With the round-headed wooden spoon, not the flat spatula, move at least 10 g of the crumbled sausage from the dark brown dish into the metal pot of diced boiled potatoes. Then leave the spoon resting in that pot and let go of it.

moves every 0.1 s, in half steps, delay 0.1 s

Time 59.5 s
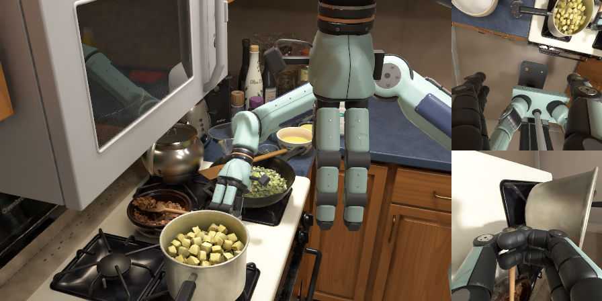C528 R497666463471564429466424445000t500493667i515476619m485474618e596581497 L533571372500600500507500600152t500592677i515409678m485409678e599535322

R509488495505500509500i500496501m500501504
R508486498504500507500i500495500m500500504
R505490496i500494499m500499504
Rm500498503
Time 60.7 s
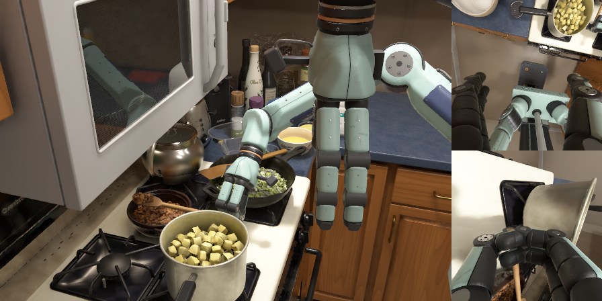C528 R499664462467565431471424442000t500493667i515474617m485475620e600577498 L533571372500600500507500600152t500592677i515409678m485409678e599535322

R500498500
hold
hold
R500500500
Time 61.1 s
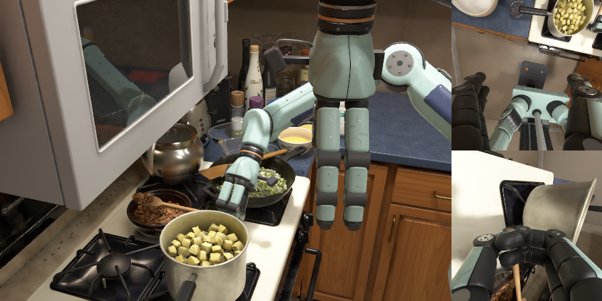C528 R499664462466564431471424442000t500493667i515474617m485475620e600577498 L533571372500600500507500600152t500592677i515409678m485409678e599535322

hold
hold
hold
R506486498
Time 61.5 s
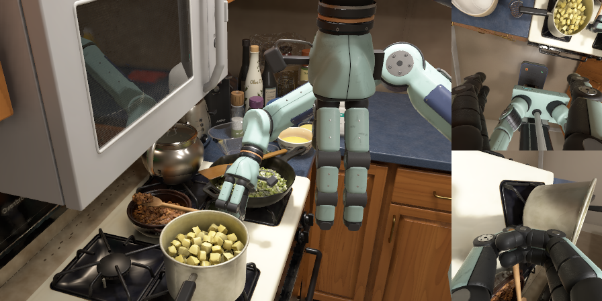C528 R499664462466564431471424442000t500493667i515474617m485475620e600577498 L533571372500600500507500600152t500592677i515409678m485409678e599535322

R510470497501500502500
R517454493501500504500
R522446491501500504500
R532442488501500504500
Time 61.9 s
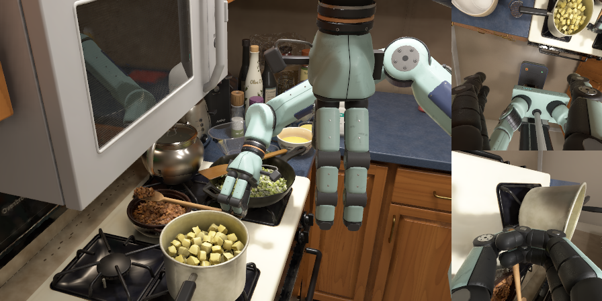C528 R501657461465564432472423442000t500493667i515474617m485475620e605571497 L533571372500600500507500600152t500592677i515409678m485409678e599535322

R538440480
R540446461501498502500
R537454441501496502500
R531466428
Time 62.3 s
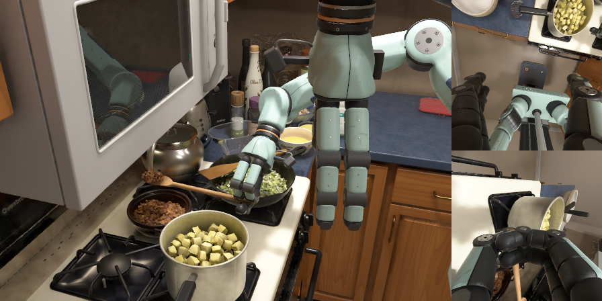C528 R509645455464564432474423442000t500493667i515474617m485475620e615561493 L533571372500600500507500600152t500592677i515409678m485409678e599535322

R531472422500496500500
R537480422500494500500
R544486424500494500500
R550488429499494496500
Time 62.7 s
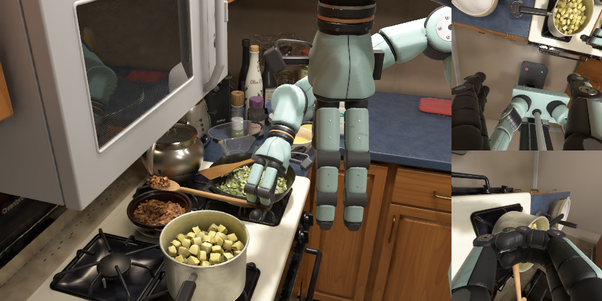C528 R518639436467564431476423441000t500493667i515474617m485475620e620554489 L533571372500600500507500600152t500592677i515409678m485409678e599535322

R553486434498494494500
R553482438498494494500
R554478444497494490500
R552468449495492485500
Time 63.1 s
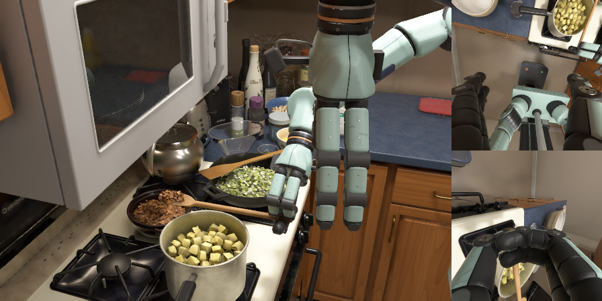C528 R528636424471564429475423441000t500493667i515474617m485475620e626549484 L533571372500600500507500600152t500592677i515409678m485409678e599535322

R545460455494492479500
R532450467492494473500
R520444477490494467500
R512440486490496466500e479500485
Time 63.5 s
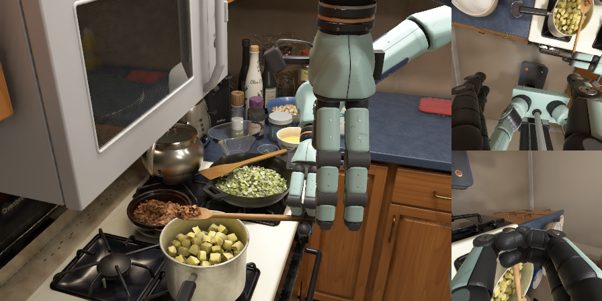C528 R537627416485564425464426444000t500493667i515474617m485475620e627546481 L533571372500600500507500600152t500592677i515409678m485409678e599535322

R508442491488498466500
R505444494486500469500
R499446498483502470500
R488444502481504470500
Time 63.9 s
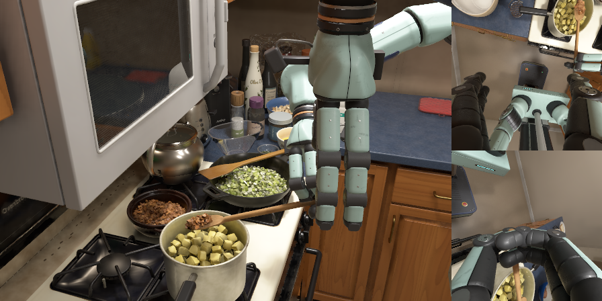C528 R540615414501559419447432450000t500493667i515474617m485475620e623548480 L533571372500600500507500600152t500592677i515409678m485409678e599534322

R478444504482504468500
R471444507483506470500
R463446509483506470500
R457446511483506470500
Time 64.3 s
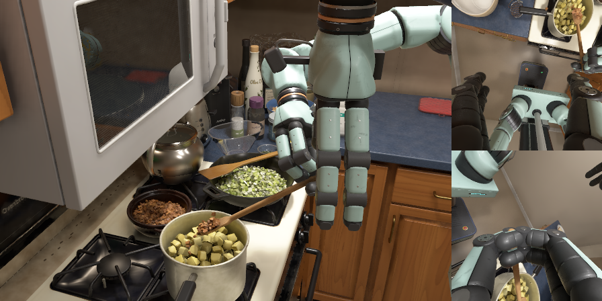C528 R535602415509547412430440461000t500493667i515474617m485475620e614553481 L533571372500600500507500600152t500592677i515409678m485409678e599534322

R453448512483508470500
R453452512485508471500
R457454511486506473500
R463456509489506476500
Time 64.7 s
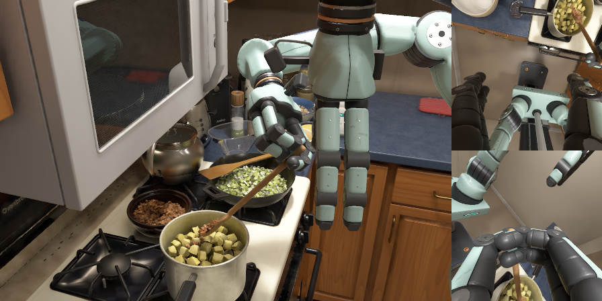C528 R526591417514535407416454470000t500493667i515474617m485475620e603560480 L533571372500600500507500600152t500592677i515409678m485409678e599534322

R471460507490506480500
R484474503
R494490502497500497500
hold
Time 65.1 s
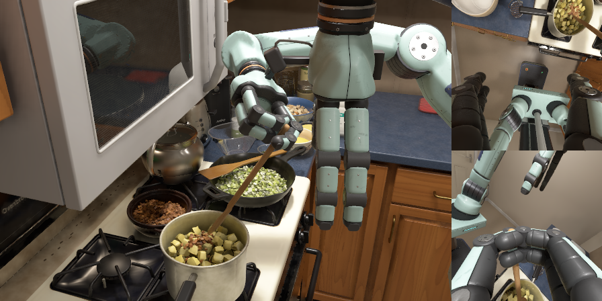C528 R521584418515528405411463475000t500493667i515473617m485475620e599564479 L533571372500600500507500600152t500592677i515409678m485409678e599534322

hold
hold
hold
hold
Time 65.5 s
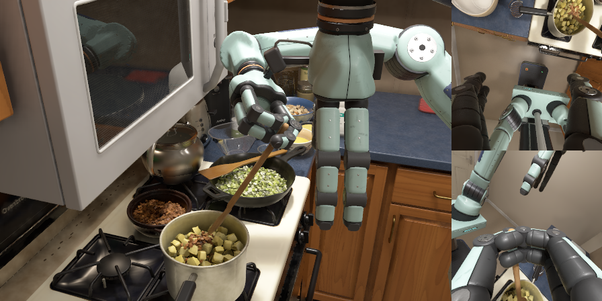C528 R520584418516528405411463475000t500493667i515473617m485475620e598564480 L533571372500600500507500600152t500592677i515409678m485409678e599534322

hold
hold
hold
hold
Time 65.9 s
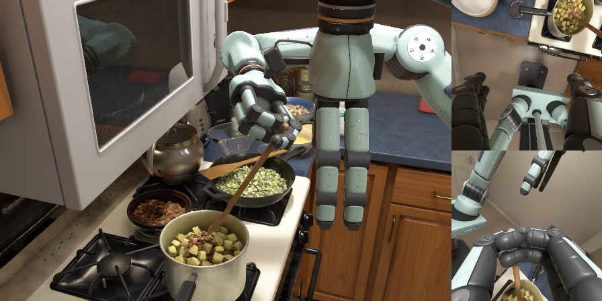C528 R520584418516528405411463475000t500493667i515473617m485475620e598564480 L533571372500600500507500600152t500592677i515409678m485409678e599534322

hold
hold
hold
hold
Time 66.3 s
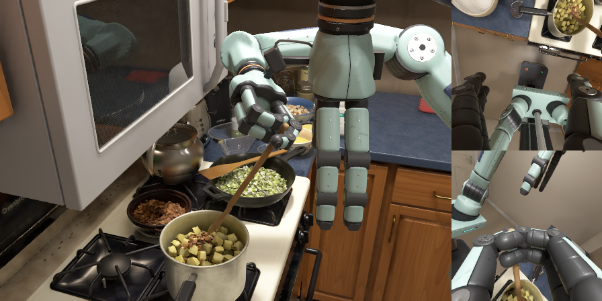C528 R520584418516528405411463475000t500493667i515473617m485475620e598564480 L533571372500600500507500600152t500592677i515409678m485409678e599534322

hold
hold
hold
hold
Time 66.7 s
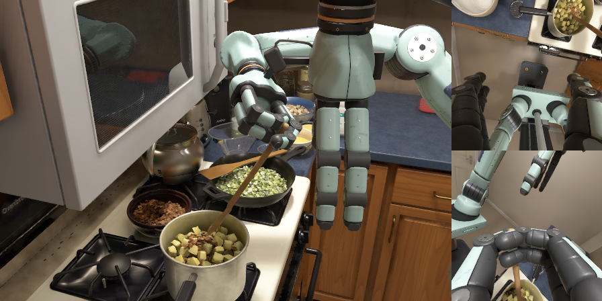C528 R520584418516528405411463475000t500493667i515473617m485475620e598564480 L533571372500600500507500600152t500592677i515409678m485409678e599534322

hold
R509504508505500509500
R516512518509498516500
R523520527513496523500
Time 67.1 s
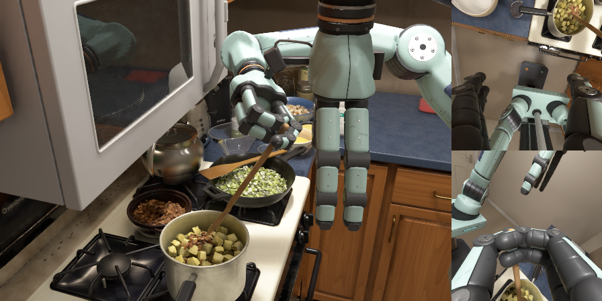C528 R521585419514530406412459474000t500493667i515473617m485475620e601562480 L533571372500600500507500600152t500592677i515409678m485409678e599534322

R524528530516496526500
R520536538517500528500
R516542547517504528500
R509550558514512527500
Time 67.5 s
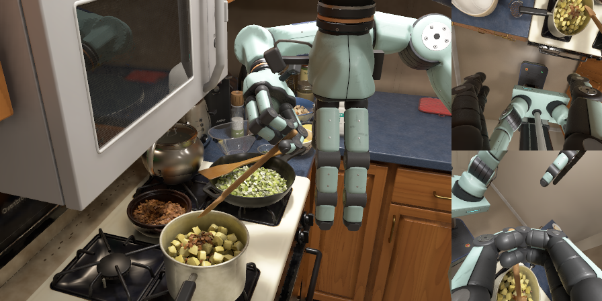C528 R526593428506544410423445468000t500493667i515473617m485475620e610557484 L533571371500600500507500600152t500592677i515409678m485409678e599534322

R504554561511520524500
R499564561508524519500
R493572559507524515500
R479576556503520510500e508506514
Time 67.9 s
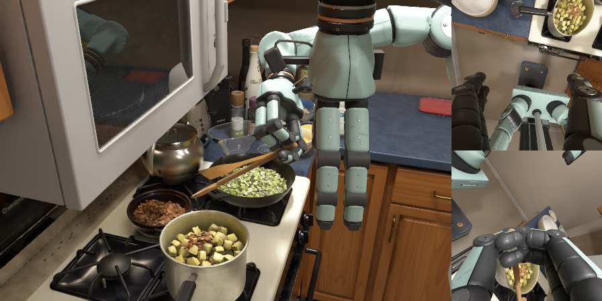C528 R526605440488548413427436475000t500493667i515473617m485475620e621553488 L533571372500600500507500600152t500592677i515409678m485409678e599534322

R464574553502516506500
R447566547501510502500
R439556541500508500500
R438550537498506499500
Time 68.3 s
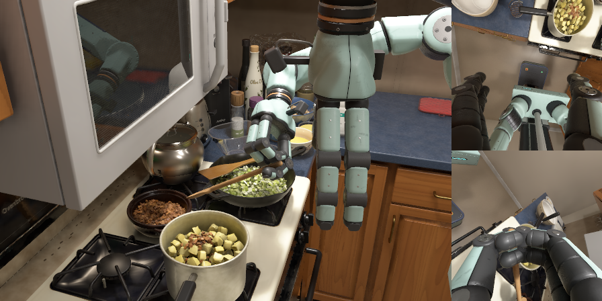C528 R516620450478548415427434482000t500493667i515473617m485475620e613561492 L533571372500600500507500600152t500592677i515409678m485409678e599535322

R441544532497504497500
R446540529497502497500
R452540523497502497500
R462540520497502497500
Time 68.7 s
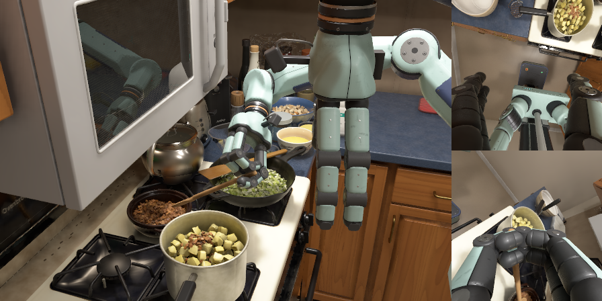C528 R504629457478546414425436485000t500493667i515473617m485475620e601574495 L533571372500600500507500600152t500592677i515409678m485409678e599535322

R470538517496502495500
R477534515496502495500
R482532510499502496500
R486532508502502501500
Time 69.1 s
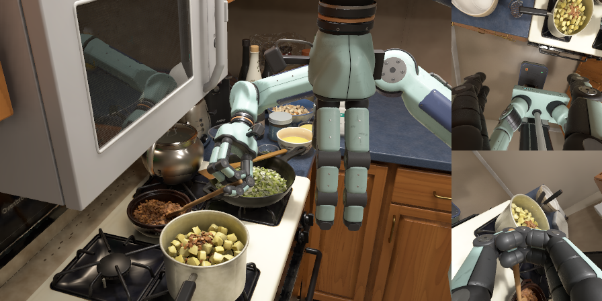C528 R498637461479545413423438487000t500493667i515473617m485475620e594583496 L533571372500600500507500600152t500592677i515409678m485409678e599535322

R489534505506500507500i500502503m500499497
R491538505512498511500i500504505m500498496
R493542504514496512500i500505507m500497495
R495542504516496512500i500504510m500495497
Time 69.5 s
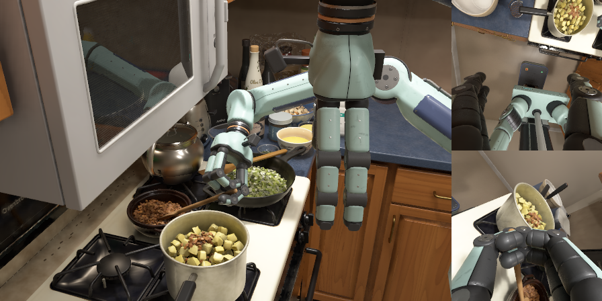C528 R496645462477549416426435482000t500495666i515475617m485476618e593585497 L533571372500600500507500600152t500592677i515409678m485409678e599535322

R495542504518496511500i500503508m500494499
R495540504518496511500i500500506m500494499
R493536504517496509500
R492528507514498506500
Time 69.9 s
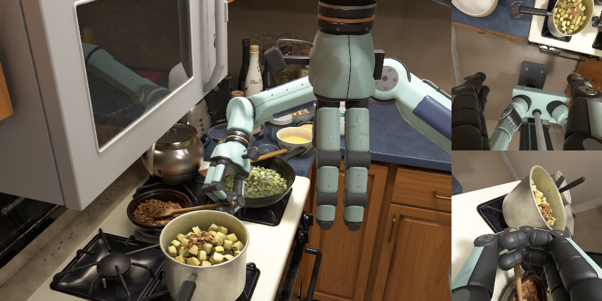C528 R494654463475557421433431471000t500495666i515478620m485474617e592585496 L533571372500600500507500600152t500592677i515409678m485409678e599535322

R492522507510498505500
R495522504511498509500
R500524500512500513500
R505522496511502516500
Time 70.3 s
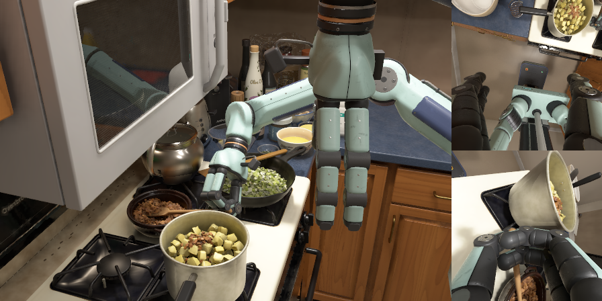C528 R493660464473562426439430464000t500494666i515477620m485473617e593584496 L533571372500600500507500600152t500592677i515409678m485409678e599535322

R509520495511500517500
R511520495512500519500e524472503
R511520495512500519500
R509514495512502519500
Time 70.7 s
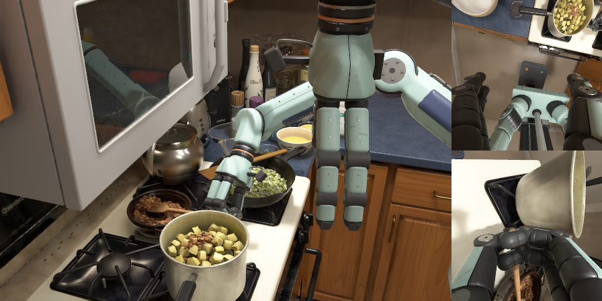C528 R494665463464564432449425458000t500494667i515477620m485473617e598579497 L533571372500600500507500600152t500592677i515409678m485409678e599535322

R507506496511502516500i500496499m500502504
R507498496508500512500i500494499m500504506
R508492493507500510500m500505508
R509488495507500508500i500494499m500505509
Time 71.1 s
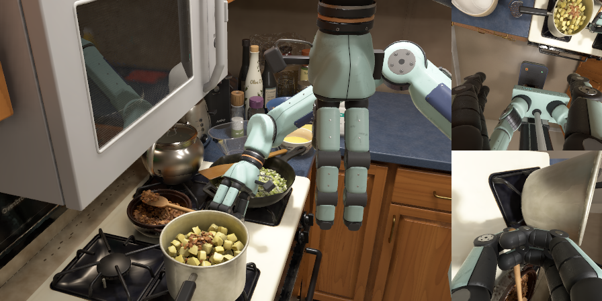C528 R496666462457564436457423453000t500494666i515476618m485475618e603575498 L533571372500600500507500600152t500592677i515409678m485409678e599535322

R509484495504500505500i500495499m500503508
Rm500500505
R502496499
hold
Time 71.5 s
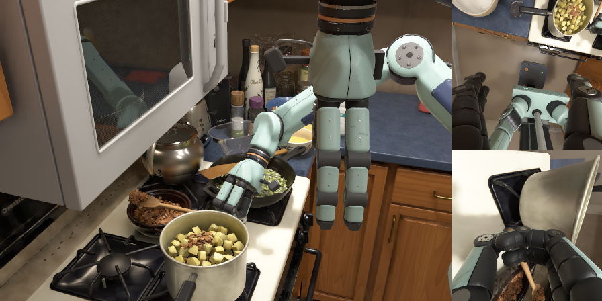C528 R497663461455564438459423451000t500494667i515473616m485478622e605573498 L533571372500600500507500600152t500592677i515409678m485409678e599535322

hold
hold
hold
R506482498497500503500
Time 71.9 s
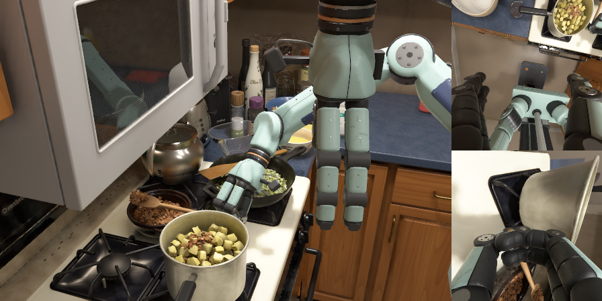C528 R497663461455564438459423451000t500494667i515473616m485478622e605573498 L533571372500600500507500600152t500592677i515409678m485409678e599535322

R513462496493500504500
R523446493489500503500
R530436487489498503500
R537436478491498505500
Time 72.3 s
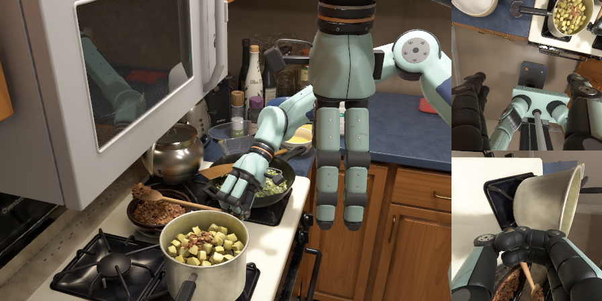C528 R501655460453559434460420456000t500494667i515473616m485478622e611569500 L533571372500600500507500600152t500592677i515409678m485409678e599535322

R541438463
R540448444
R535458427
R536472418
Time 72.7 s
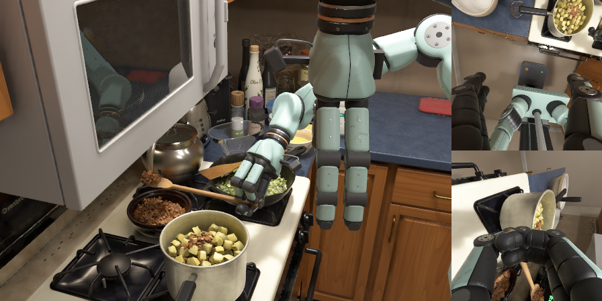C528 R509643451453556432462418458000t500494667i515473616m485478622e620559496 L533571372500600500507500600152t500592677i515409678m485409678e599535322

R542480416500498500500
R550486422500496500500
R553486428499496498500
R555484433498496494500
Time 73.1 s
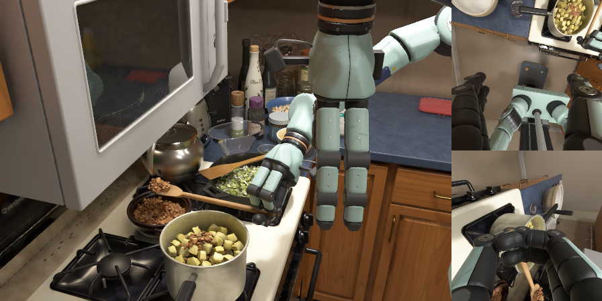C528 R520638432454556432462418458000t500494667i515473616m485478622e627552491 L533571372500600500507500600152t500592677i515409678m485409678e599535322

R558480437497494490500
R558474443496494487500
R553466448495494483500
R541456463493492475500
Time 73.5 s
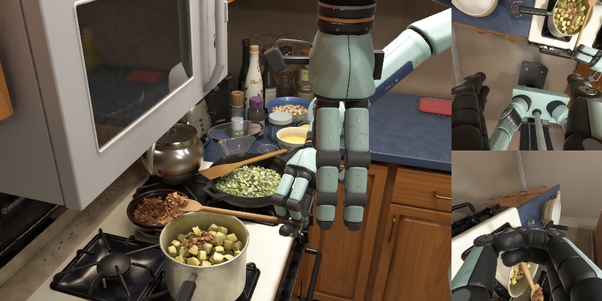C528 R531634420460558429457420458000t500494667i515473616m485478622e633546485 L533571372500600500507500600152t500592677i515409678m485409678e599535322

R528446475491494469500
R518442484490496466500
R512440490489498464500
R507442494486498467500
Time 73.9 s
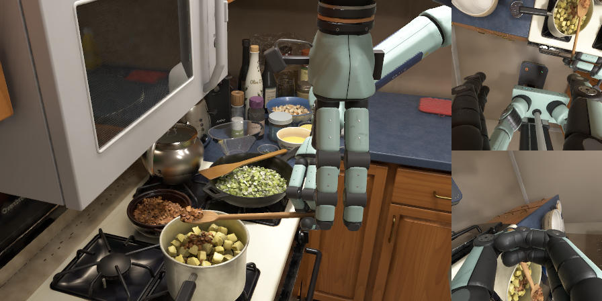C528 R537623415476560424441429462000t500494667i515473616m485478622e634544481 L533571372500600500507500600152t500592677i515409678m485409678e599535322

R501444498484502467500
R492444502482504468500
R482444503480504468500
R473444506481504470500
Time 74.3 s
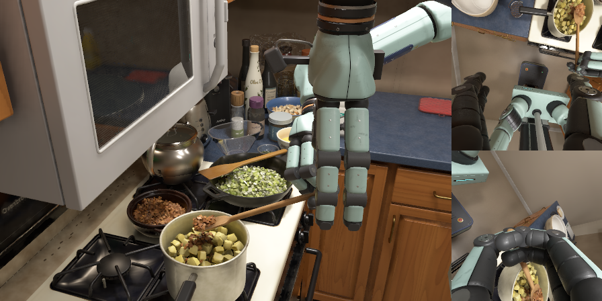C528 R537610415488555417424441471000t500494667i515473616m485478622e629546482 L533571372500600500507500600152t500592677i515409678m485409678e599535322

R465444508483506470500
R457444511483508470500
R455446511483508470500
R453450512484506469500
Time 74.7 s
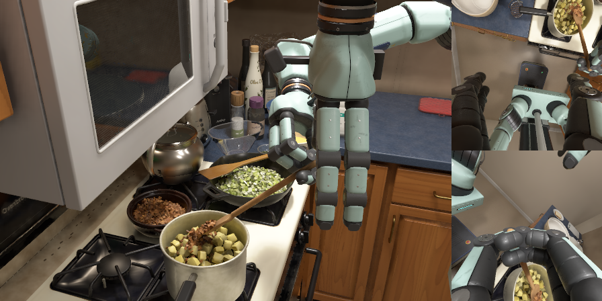C528 R529596417497545411410460483000t500494667i515473616m485478622e619551482 L533571372500600500507500600152t500592677i515409678m485409678e599535322

R455454511487506470500
R463454509488506474500
R473458506490504480500
R484474503
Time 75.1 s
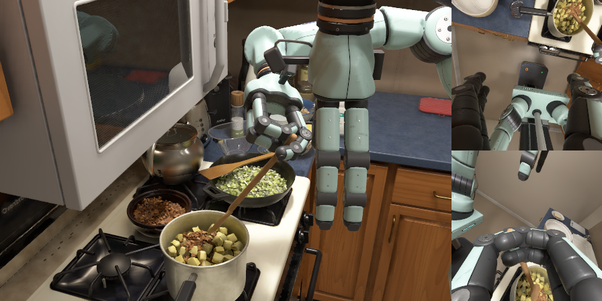C528 R521587418501539408404476488000t500494667i515473616m485478622e608557481 L533571372500600500507500600152t500592677i515409678m485409678e599535322

R494492502498502499500
hold
hold
hold
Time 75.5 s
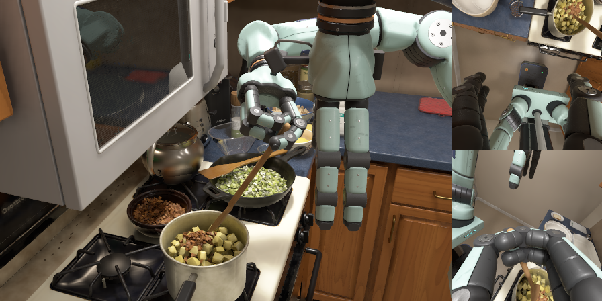C528 R520585419501537407403478490000t500494667i515473616m485478622e608557481 L533571372500600500507500600152t500592677i515409678m485409678e599535322

hold
R508510491504496505500
R516522485510492514500
R523534479514488519500
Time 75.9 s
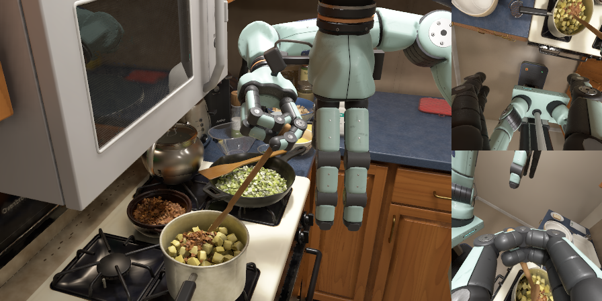C528 R521587418502539408404475488000t500494667i515473616m485478622e609556481 L533571372500600500507500600152t500592677i515409678m485409678e599535322

R526542475517486522500
R528552475518486526500
R527558477519488528500e527474486
R525564480519490530500e531474486
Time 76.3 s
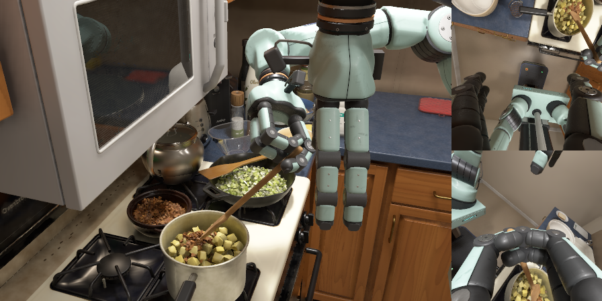C528 R527597413503550413411461475000t500494667i515473616m485478622e613552479 L533571372500600500507500600152t500592677i515409678m485409678e599535322

R521570481520494532500
R519574486516496533500
R516576491512498534500
R511578495510500534500
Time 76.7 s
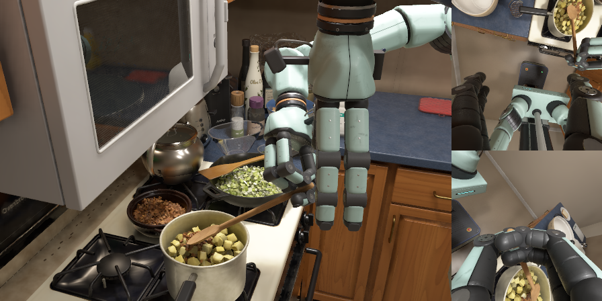C528 R531615409492560420426443465000t500494667i515473616m485478622e621548479 L533571372500600500507500600152t500592677i515409678m485409678e599535322

R505580496510502534500
R500576500509502531500
R496568501508502527500
R496554501506500519500
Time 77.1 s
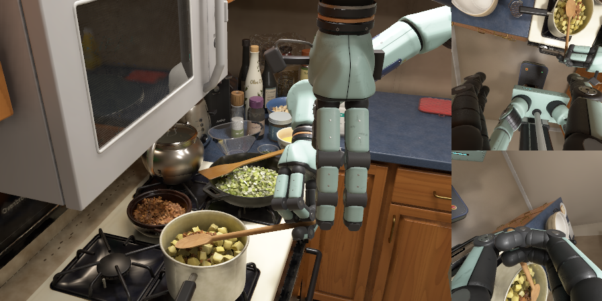C528 R531630409479561423438431462000t500494667i515473616m485478622e623549482 L533571372500600500507500600152t500592677i515409678m485409678e599535322

R496540501503500511500
R496526501502500508500
R496518501502502506500i500502504m500496496
Ri500504506m500495495
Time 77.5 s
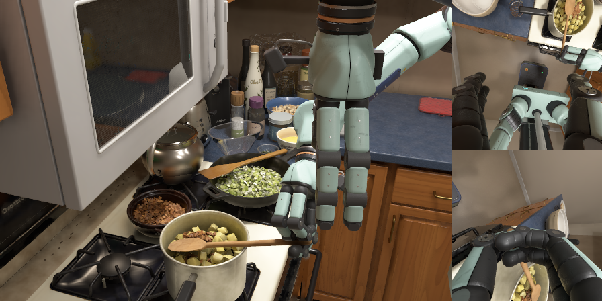C528 R530638409474560425445427460000t500494667i515473616m485478622e621551484 L533571372500600500507500600152t500592677i515409678m485409678e599535322

Ri500505509m500495496
Ri500505510m500495497
Rm500494499
Ri500501506
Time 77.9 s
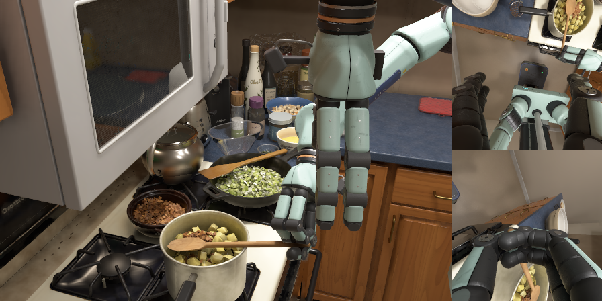C528 R530638409473560425445426460000t500495666i515477619m485477620e621551484 L533571372500600500507500600152t500592677i515409678m485409678e599535322

hold
hold
hold
hold
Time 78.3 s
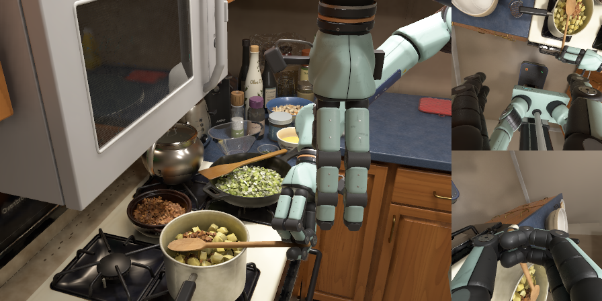C528 R530638409473560425446426460000t500495666i515477620m485476620e621551484 L533571372500600500507500600152t500592677i515409678m485409678e599535322

hold
hold
hold
hold
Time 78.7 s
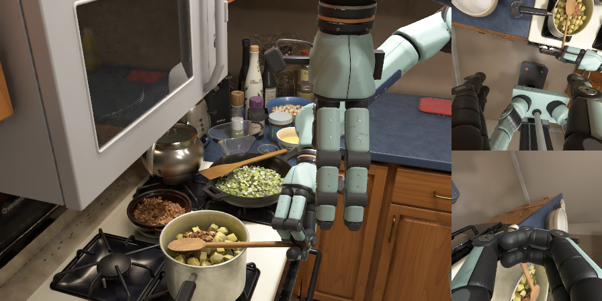C528 R530638409473560425446426460000t500495666i515477620m485476620e621551484 L533571372500600500507500600152t500592677i515409678m485409678e599535322

hold
hold
hold
hold
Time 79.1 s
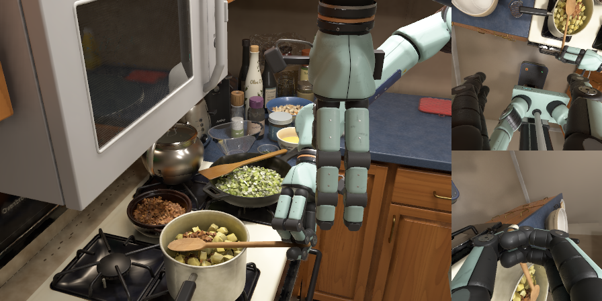C528 R530638409473560425446426460000t500495666i515477620m485476620e621551484 L533571372500600500507500600152t500592677i515409678m485409678e599535322

hold
hold
hold
hold
